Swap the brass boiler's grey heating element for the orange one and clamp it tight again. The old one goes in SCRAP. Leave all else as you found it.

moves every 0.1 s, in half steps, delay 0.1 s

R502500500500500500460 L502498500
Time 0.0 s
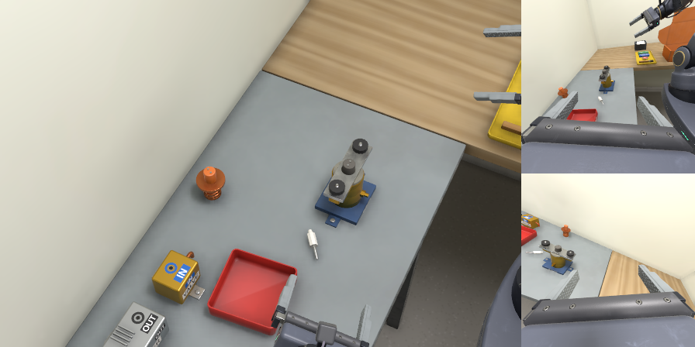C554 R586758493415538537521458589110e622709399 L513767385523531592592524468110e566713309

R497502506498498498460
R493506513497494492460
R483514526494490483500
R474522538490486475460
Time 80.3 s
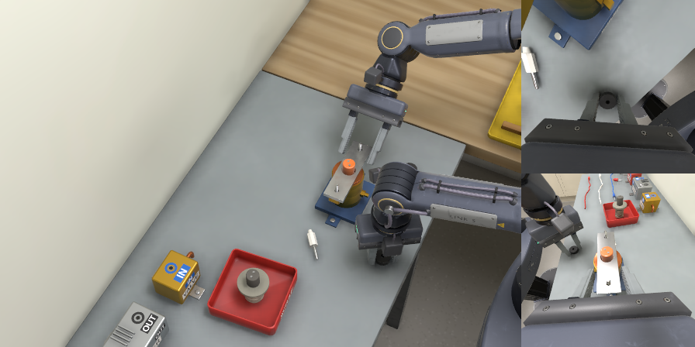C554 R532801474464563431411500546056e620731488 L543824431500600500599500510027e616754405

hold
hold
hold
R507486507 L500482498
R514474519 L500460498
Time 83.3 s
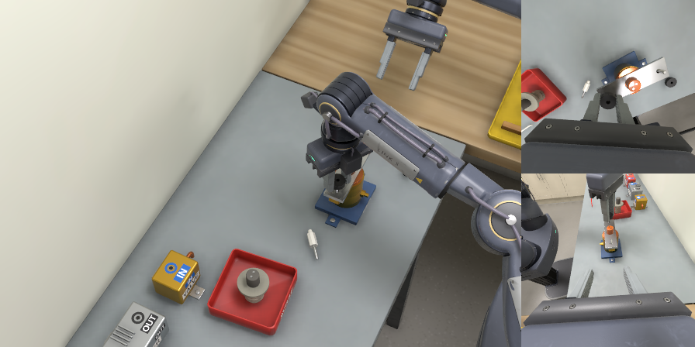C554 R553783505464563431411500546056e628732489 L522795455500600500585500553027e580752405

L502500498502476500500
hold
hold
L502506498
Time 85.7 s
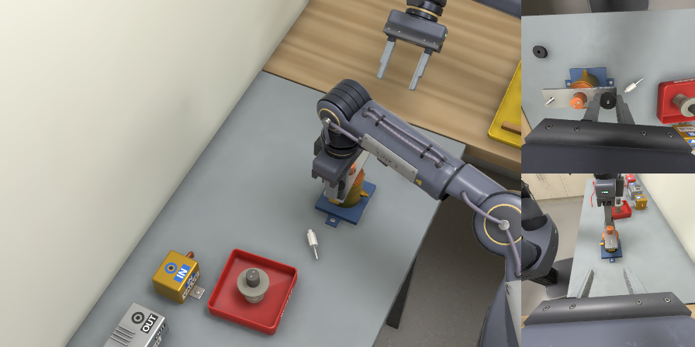C554 R553783505464563431411500546056e628732489 L522799455500600500426500432027e580746402

L502502500500618500500
L502502500500620500500e492496497
L502502500500620500500
L502502500500620500500
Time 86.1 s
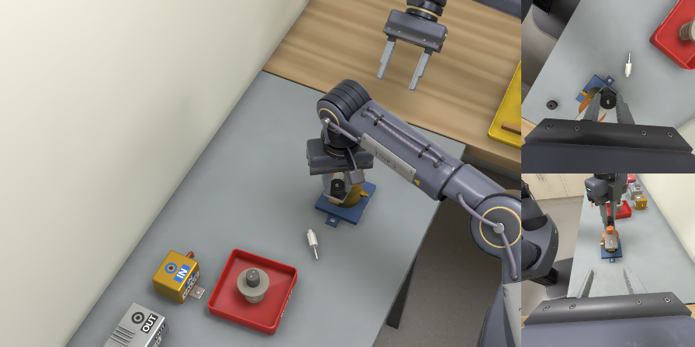C554 R553783505464563431411500546056e628732489 L522799455500600500400500499027e578745400

L502502500500618500500e490494495
L502502500500618500500
L502502500500618500500
L502502500500620500500e489496493
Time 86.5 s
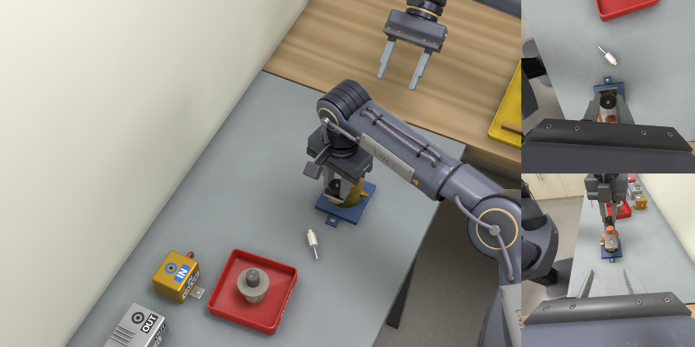C554 R553783505464563431411500546056e628732489 L522799455500600500440500580027e576742398

L502502500500620500500
L502502500500618500500
L502502500500612500500e490496495
L502502500500586500500
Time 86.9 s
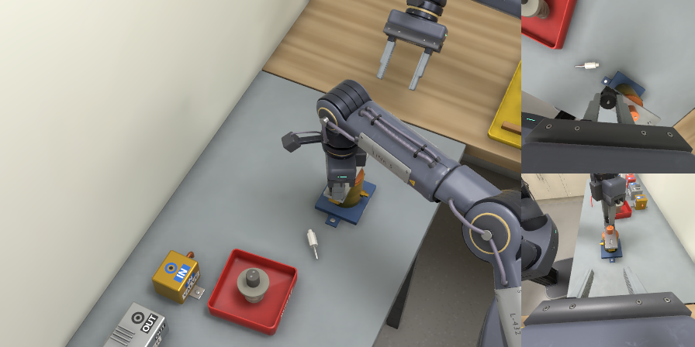C554 R553783505464563431411500546056e628732489 L522799455500600500519500598027e575740396

L502502500500554500500
L502502500500538500500
L502502500500534500500
L502502498500534500500
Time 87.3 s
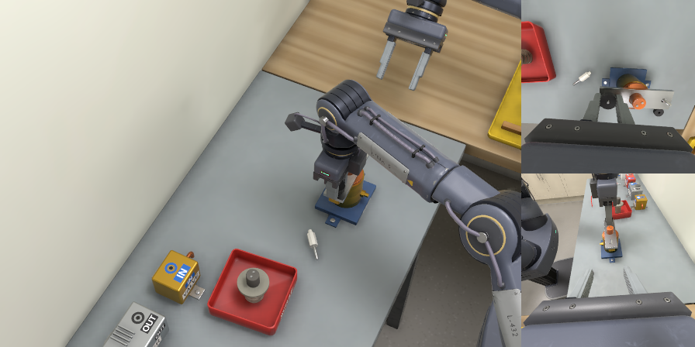C554 R553783505464563431411500547056e628732489 L522799455500600500555500583027e574740396

L502502498500532500500e475492486
L502502498500532500512e453484469
L502502500500524500500e455488471
hold
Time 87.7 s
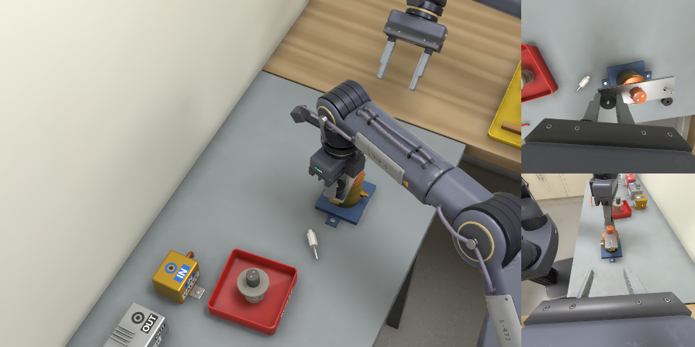C554 R553783505464563431411500547056e628732489 L522799455500600500572500569027e567737391

hold
L502500498
hold
hold
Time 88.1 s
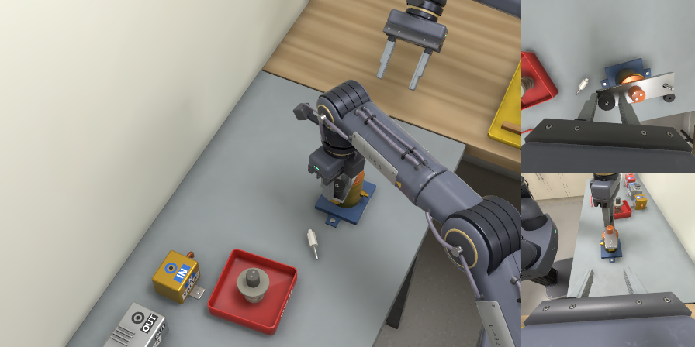C554 R553783505464563431411500547056e628732489 L522799455500600500574500567039e567737390

hold
hold
R502498498504494498494 L500498496500454500500
R504500498511490495500 L500498496500406500500
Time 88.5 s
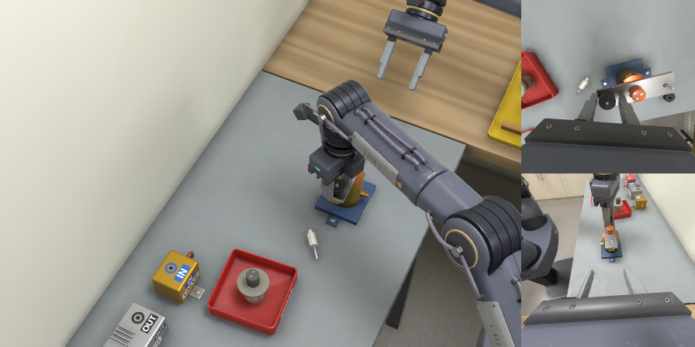C554 R553783505465563431411500545056e627732489 L522799455500600500567500575039e567737390

R504502498517482494500 L502500498500382500500
R506502499523476492500 L502500498500384500500
R508504501525472490500 L502498498500384500500e517510514
R508502501529472491500 L500498496500382500500
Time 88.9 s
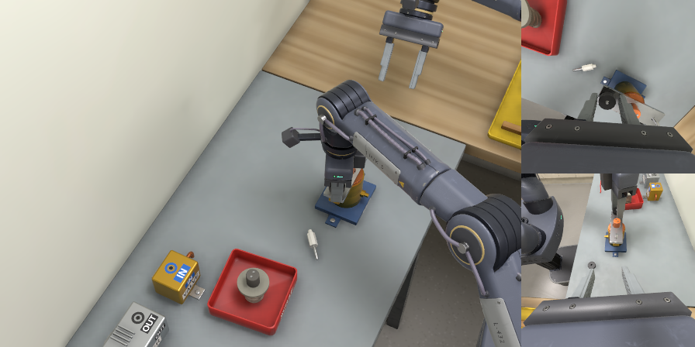C554 R554784506479575437405499531050e623731489 L522799455500600500489500599039e570738392

R508502501529472493500 L502498498500384500500
R506502503529472495500 L500498496500380500500
R506502505529472495500 L502498498500382500500e515512512
R506502505528472497500 L502500498500384500500
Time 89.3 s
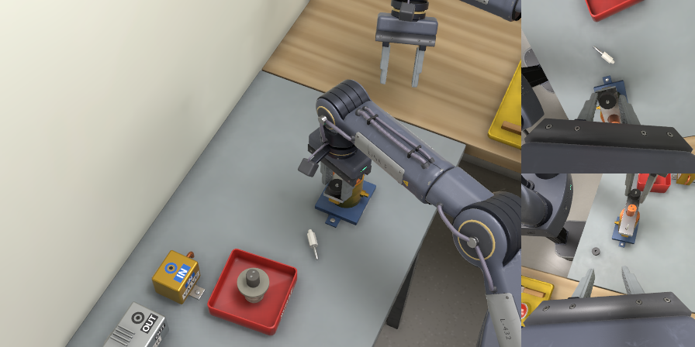C554 R555785507495587450401500511050e620729486 L522799455500600500418500558039e572739395

R506500503528472499500 L502498498500384500500
R504500504530470501500 L500498496500382500500
R502500504530470501500 L502498496500384500500
R502500504528472503500 L502500496500382500500e513514513
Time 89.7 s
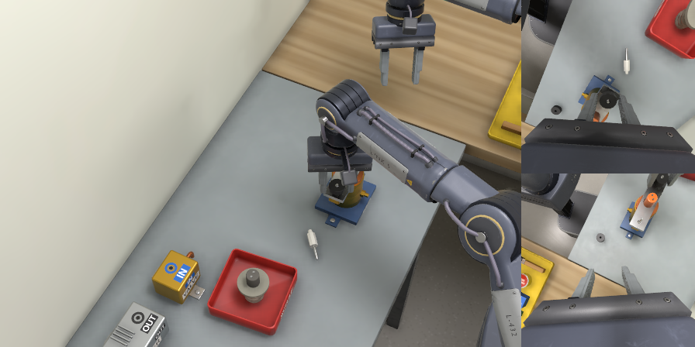C554 R556786508503595469401500490050e620726483 L522799455500600500402500479039e574740396

R502500504528472505500 L502498498500384500500
R502500504527472507500 L500498498500384500500
R502498504527472507500 L500498498500382500500
R500496504525474509500 L502500496500384500500e509512513
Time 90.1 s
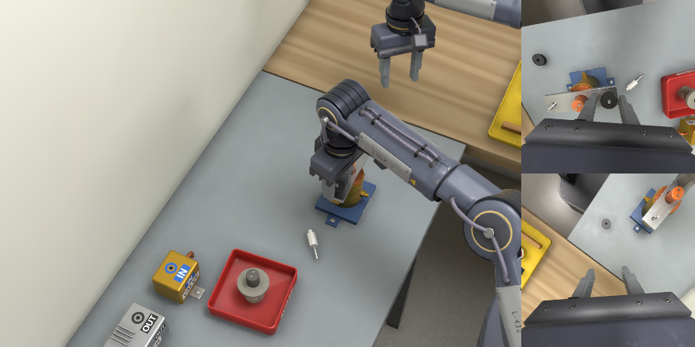C554 R556786509504599489405500470050e622722478 L522799455500600500450500414039e576743398

R500498502521478508500 L502498496500382500500
R500498500514478505500 L502498496500382500500
R500498500508448503500e510502503 L500500498500382500500
R500498500504410500500 L500500498500382500500
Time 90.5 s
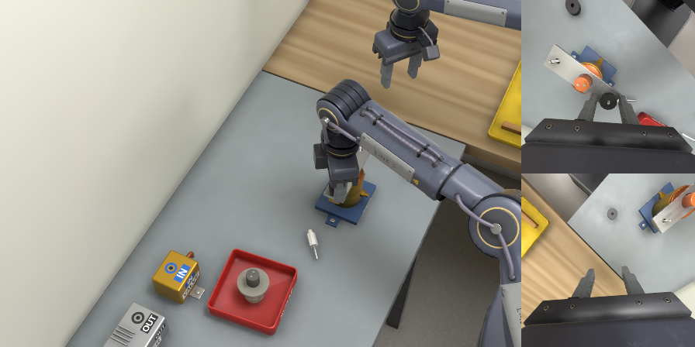C554 R556786510500600500411500455050e625719474 L522799455500600500520500402039e578744400

R502498498502386500500 L500498498500382502500e507514511
R502498496500382498500 L502498498500382500500
R502498496500382498500 L502498498500382500500
R500500496502384498500e504514517 L500498496502384500500e505514509
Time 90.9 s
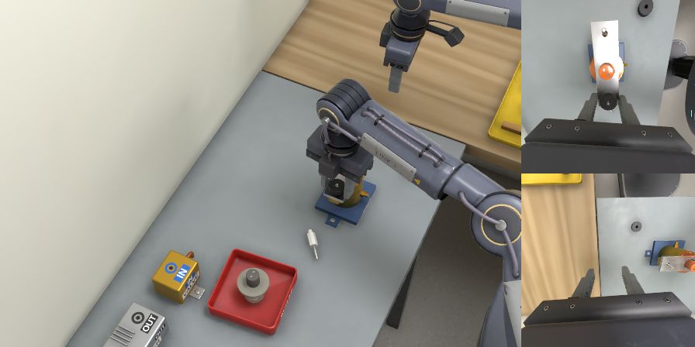C554 R556786510500600500479500402050e626721477 L522799455501600500591499459039e579747402

R500498498502382500500 L500498496500382502500
R502498498502382498500 L502500498500382500500
R502498498502382498500 L502500498500382500500
R500498496502388498500e506516521 L500498496500388500500e505514511
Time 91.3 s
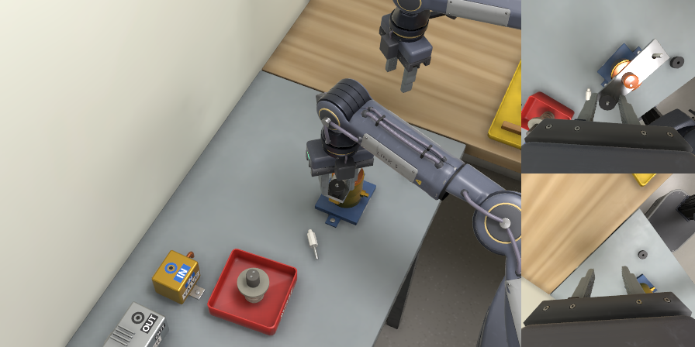C554 R556786510500600500559500419050e628723479 L522799455500600500591500541039e580749403

R502498496500430500500 L502496496500430500500
L502498498500470500500
R502498496500496500500
L500500498500500502461
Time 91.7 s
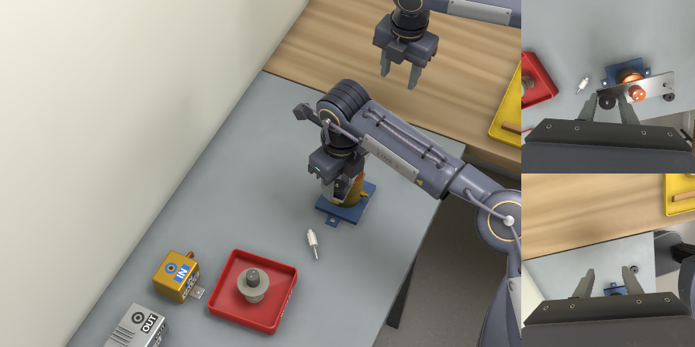C554 R556786510500600500581500441050e629724481 L522799455501600500574500567039e581750404

hold
hold
hold
hold
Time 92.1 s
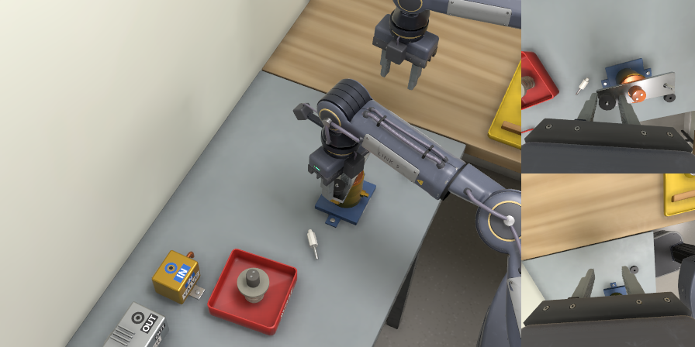C554 R556786510500600500581500441050e629724481 L522799455500600499574501567029e581750404

hold
R502498498500494500500 L504498498502508498500
R502498498502464500500 L504498498502548498500
R500498498502430500500 L504498498500590498500e496498496
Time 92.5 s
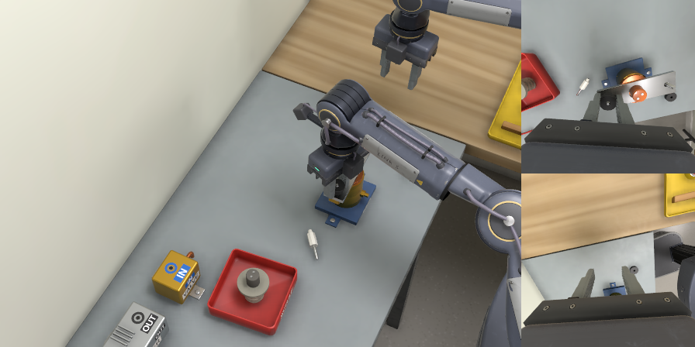C554 R556786510500600500586500449050e629724482 L522799455500600500582501558027e581750404

R500498496500412500500 L504498498500614498500
R500498498500408498500 L502498498500620498500
R502498498502410498500e504520520 L502498498500618498500
R500498496502410500500 L502498498500616498500
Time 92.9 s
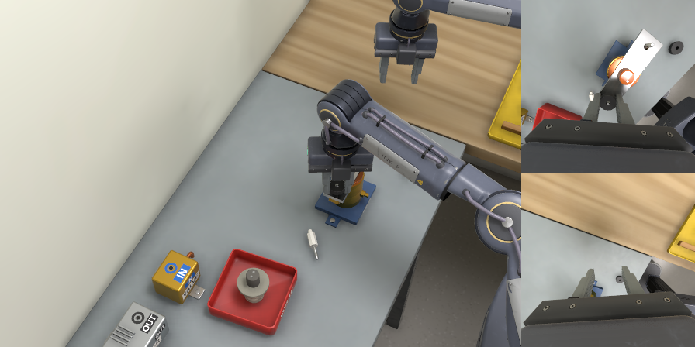C554 R556786510500600500600500510050e630727485 L522799455500600500598500480027e581748403

R502498498500410500500 L502498498500618500500e490494497
R500500496500416500500 L500496498500618500500
R503508486500446500500 L500496498500618500500
R507518475502476500500 L500496498498616500500e488496495
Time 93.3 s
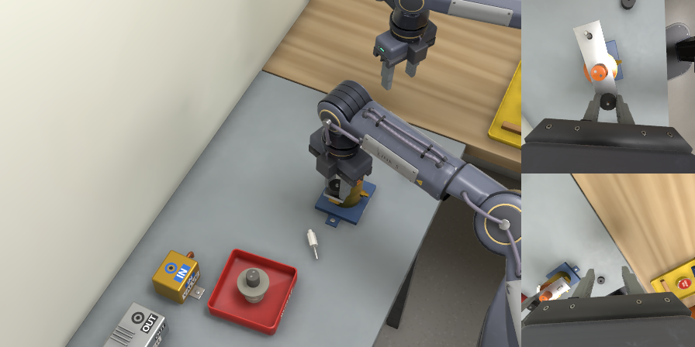C554 R556787509500600499579500561050e631731488 L522799455500600500551500414027e580745401

R513534453502490500500 L500496498498618500500
R516548437500492500500 L500496498500616500500
R519558426500492500500e521492488 L500496500500618500500
R520560422500490500500 L500496500500620500500
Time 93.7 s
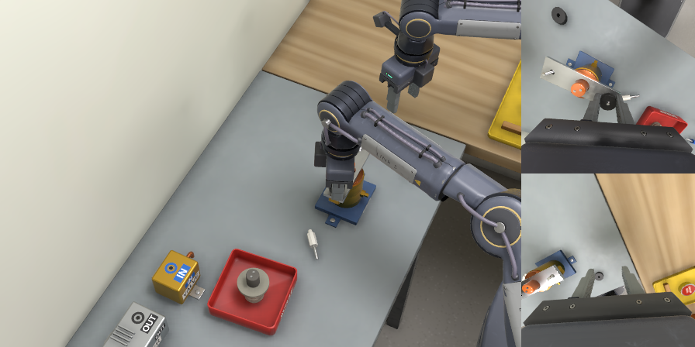C554 R558796498500600500575500566050e635728485 L522799455500600500470500405027e578743400

R520558424500490500500 L500496500500616500500e488500495
R519554428498490500500 L500496500500618500500
R516542443 L500496502500620500500
R510526463498496500500 L500496502500620500500
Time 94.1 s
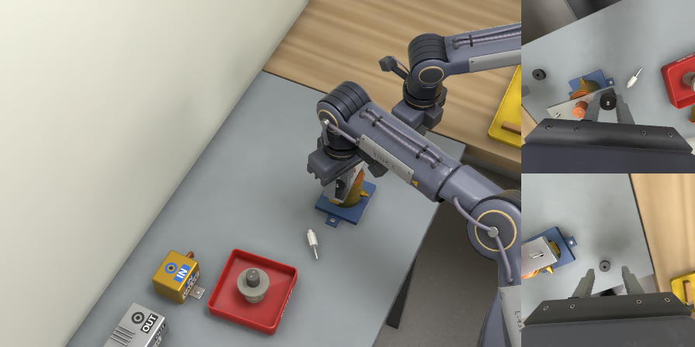C554 R562807484500600500570500571050e637727483 L522799454500600500409500459027e576742398

R506512482500498500500 L500496502500616500500
R503504492 L502496502500618500500e488496495
L502496502502620500500
L502496502502620500500
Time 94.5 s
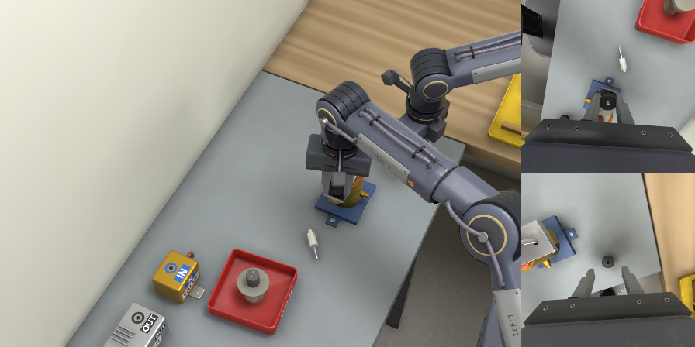C554 R562809482500600500570500572050e637727483 L522799454500600499408500540027e574740396

L502496502502618500500e489496493
L504496502502620500500
L504496502502618500500
L504496500500618500500
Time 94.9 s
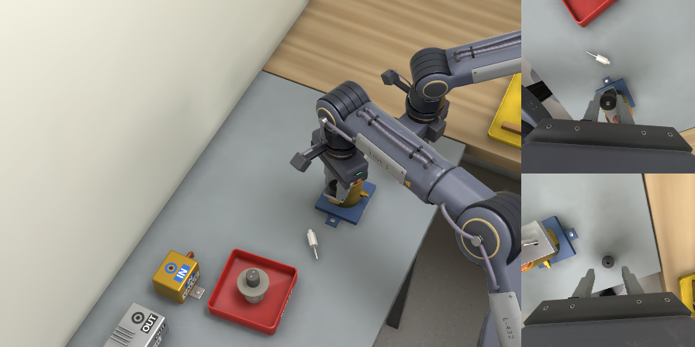C554 R562809482500600500570500572050e637727483 L522799455500600500468500595027e572739394

L504496500500618500500
L504496500500616498500e487498493
L504496500500608498500
L504496498500600498500
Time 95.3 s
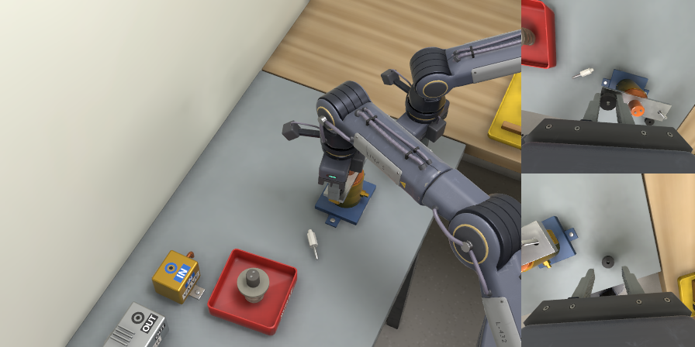C554 R562809482500600500570500572050e637726483 L522799455500600500547500588027e569737392

L504496498500576498512
L504496498500538500500
Le488504497
hold
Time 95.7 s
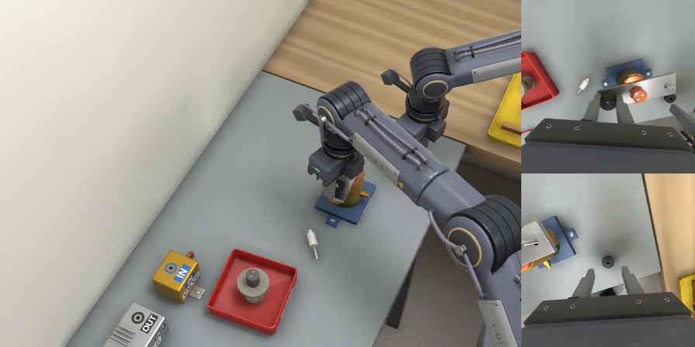C554 R562809482500600500570500572050e637727483 L522799455500600500574500567029e567737390

hold
hold
hold
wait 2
R500520498 L500498498500454500500
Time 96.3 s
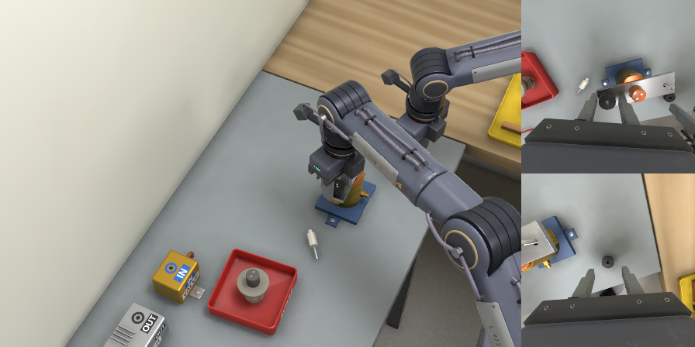C554 R562809482500600500570500572050e637727483 L522799455500600500574500567039e567737390

R500542498 L500498498500406500500
R500560498 L502498498500384500500
R500560498 L502498496500382500500e517504512
R500546498 L502498496500382500500
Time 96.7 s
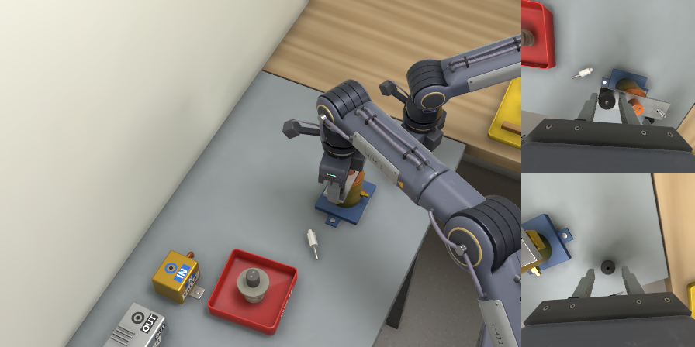C554 R562820482501600500570500572050e634731488 L522799455500600500510500600039e569738392

R500526498500500502460 L502498498500384500500
R500512498500500502460 L500498496502382500500
R502502498500500500460 L500498496502384500500e515508512
L502498496500382500500
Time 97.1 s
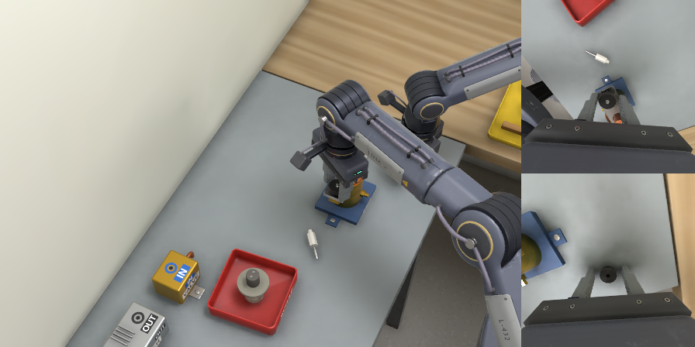C554 R562824482500600500570500572036e633733490 L522799455500600501433500574039e572738394

R500498498500500500464 L502500498500382500500
R500498498 L500498498500384500500
L502498498500384500500
L502498498500382500500e511514515
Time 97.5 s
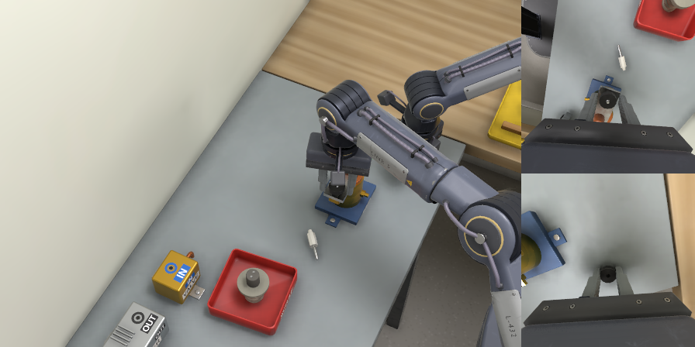C554 R562824482500600500570500572027e633733490 L522799455500600500400500500039e574740396

L502498496500384500500
L500498496500384500500
L500500498500384500500
L502500498500384500500e509514513
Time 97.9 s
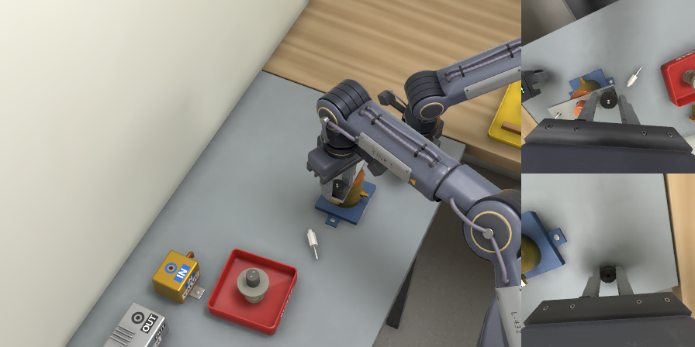C554 R562824482500600500570500572027e633733490 L522799455500600500433500425039e576742398

L502498498502384500500
L502498496502384500500
L500498496500384500500
L502500498500382500500e505516511
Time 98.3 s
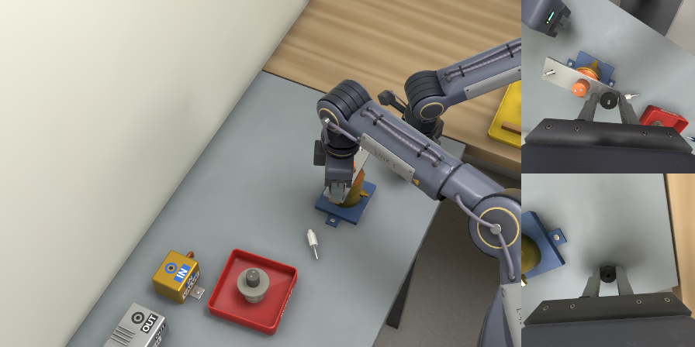C554 R562824482500600500570500572027e633733490 L522799455500600500499500400039e578743399

L500498498500380500500
L502498496500380500500
L500498496500384500500e505512509
L502500498500382500500
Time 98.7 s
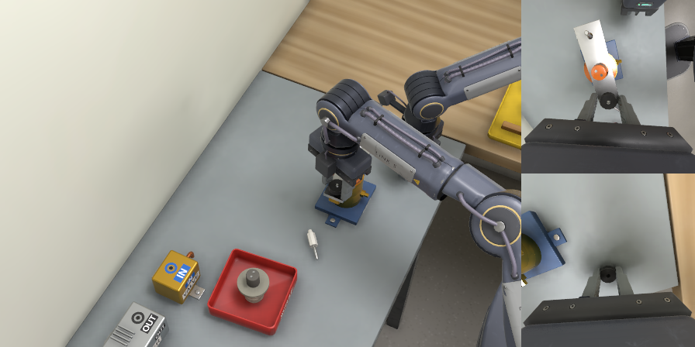C554 R562824482500600500570500572027e633733490 L522799455500600500581500442039e579746402

L502498498500384500500
L502498498502382500500
L500498496500382500500e505514507
L500498496500380500500
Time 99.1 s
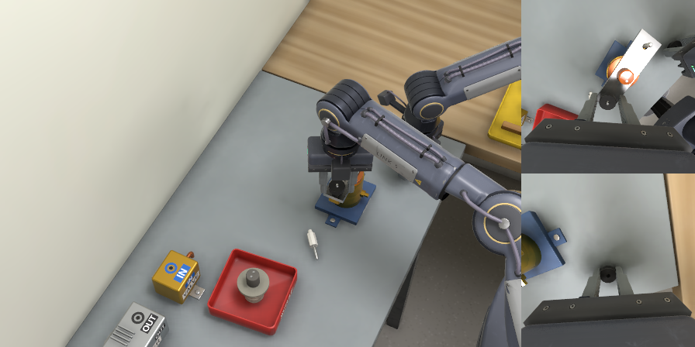C554 R562824482500600500570500572027e633733490 L522799455501600500598499521039e580748403

L500498498500390500500e505520511
L502498498500430502500
L502500498500472500500
hold
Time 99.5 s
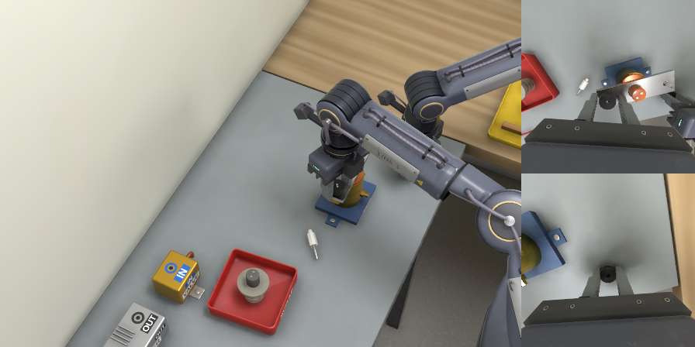C554 R562824482500600500570500572027e633733490 L522799455500600500574500567039e581750404

L500498496500500500461
hold
hold
hold
hold
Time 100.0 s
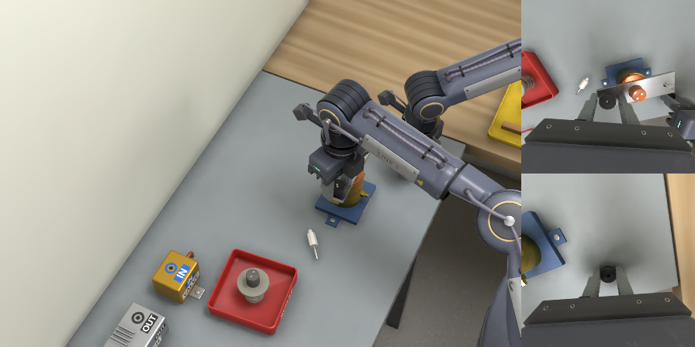C554 R562824482500600500570500572027e633733490 L522799455500600500574500567030e581750404

hold
R502496498 L502498500502508500500
R502478498 L502498498502546500500
R502456498 L502498498500590500500
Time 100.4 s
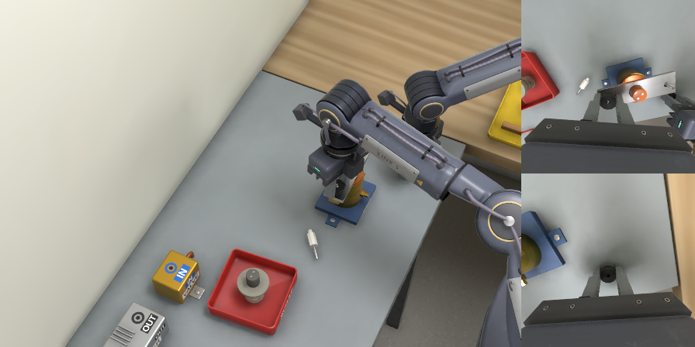C554 R562824482500600500570500572027e633733490 L522799455500600500575500566027e581750404

R500422498e519470468 L502498498500614500500e494496495
R502398498e522462458 L502498498500618500500
R502382498e521458450 L502498498500620500500
R502388498e515464453 L502498498500618500500
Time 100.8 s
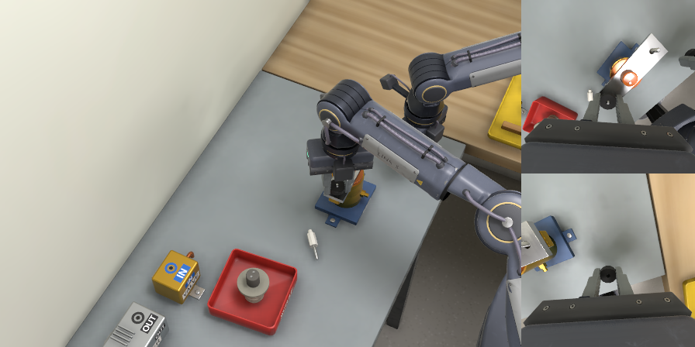C554 R562807482500600500570500572027e638724480 L522799455500600500600500490027e581748403

R502410496e510476465 L502498498500616500500
R502438498 L502498498500618498500
R502468498 L502498498500618500500
R502488498 L502498500500618500500
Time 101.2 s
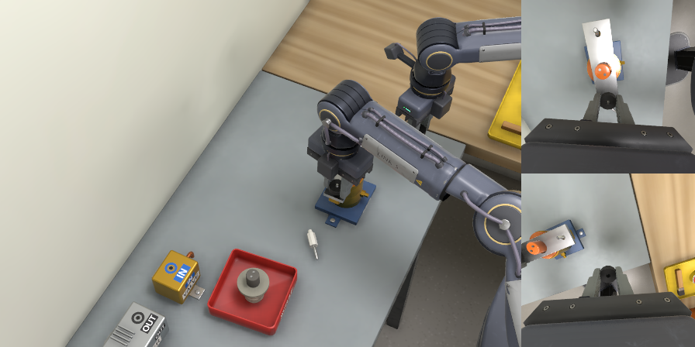C554 R562791482500600499570501572027e639721475 L522799455500600500567500426027e580747402

R500496498502500500500 L502498500500618500500e490494495
R500498498 L500498500500620500500
L500498500500618500500
L500498500500616500500e488496495
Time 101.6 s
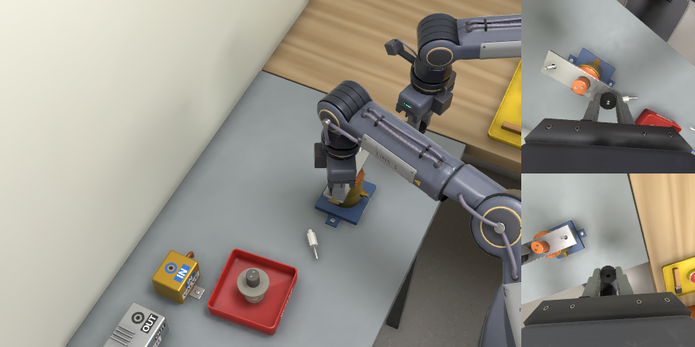C554 R562790482500600500570500572027e639721475 L522799455500600500489500401027e579744400

L500498500500616500500
L502498500500620500500
L502498500500618500500
L502498500500618500500e488496495
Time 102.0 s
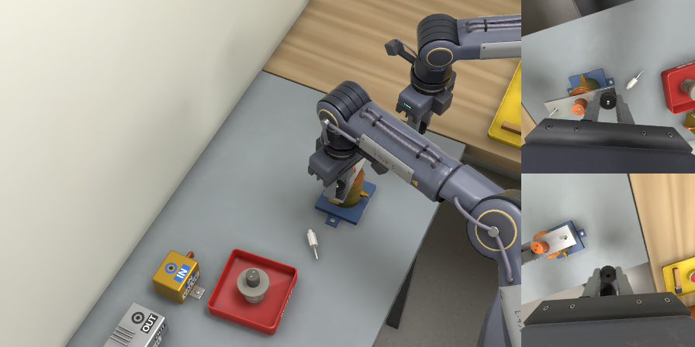C554 R562790482500600500570500572027e639721475 L522799455500600500420500440027e577742398

L502498500500616500500
L502498500500616502500
L502498500500618502500
L502496500500618500500e489498493
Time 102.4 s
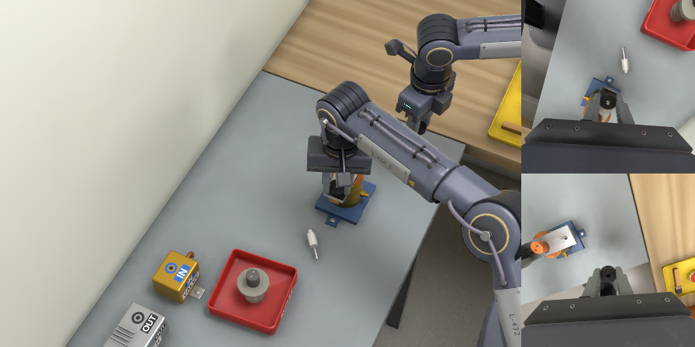C554 R562790482500600500570500572027e639721475 L522799455500600500402500520027e575740396

L502496500500618500500
L502496500500620500500
L502496500500616500500
L502496500500616500500
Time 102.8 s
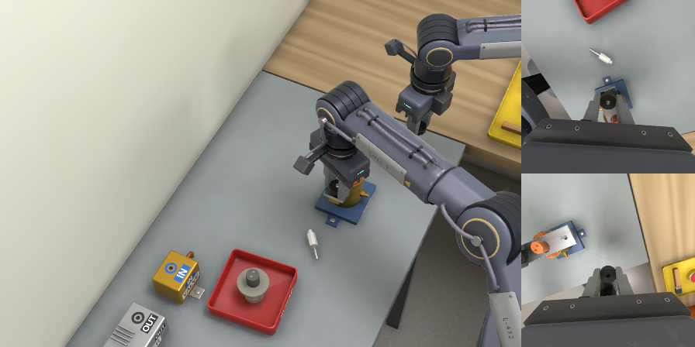C554 R562790482500600500570500572027e639721475 L522799455500600500458500591027e571739394

L502496500500620500500e491498493
L502496500502616500500
L502496500500608500500
L502496500500600500500
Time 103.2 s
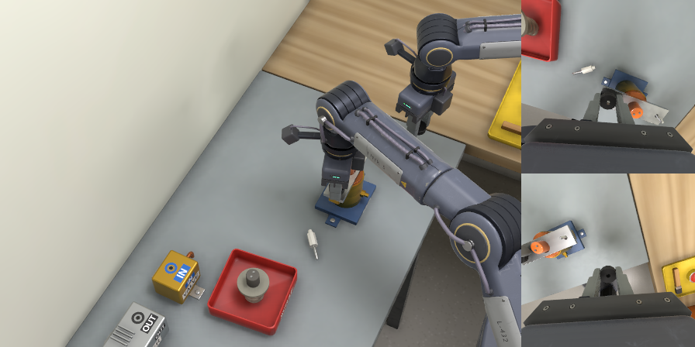C554 R562790482500600500570500572027e639720475 L522799455500600500539500592027e569738392

L502498498500582500500e468496481
L504498498500558500500e445496466
L504498498500538498500e429504461
L504498498500532498500e423516462
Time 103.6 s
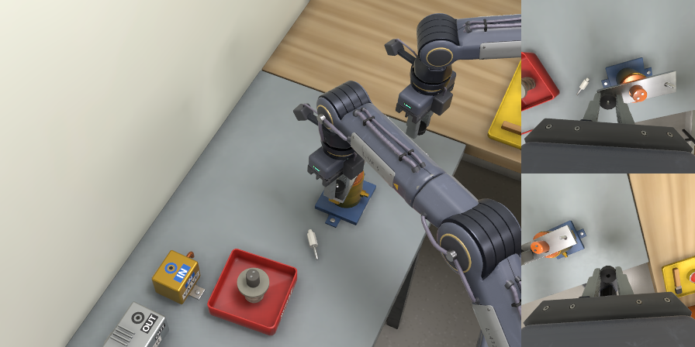C554 R562790482500600500570500572027e639721475 L522799455500600500579500561027e560737386

L504498498500530498500e427526469
L504498498500526498500e436532476
L504498498500524498500e441540482
L504498498500522498500e445548487
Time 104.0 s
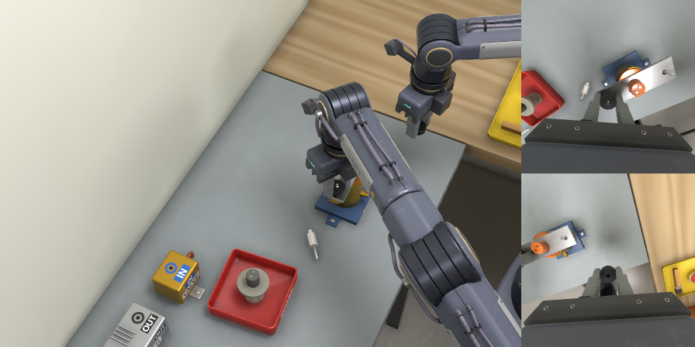C554 R562790482500600500570500572027e639720475 L522799455500600499588501547027e549740381

L506500501500524498500e442564492
L502496498502518498500e450562495
L502496498502510498500
hold
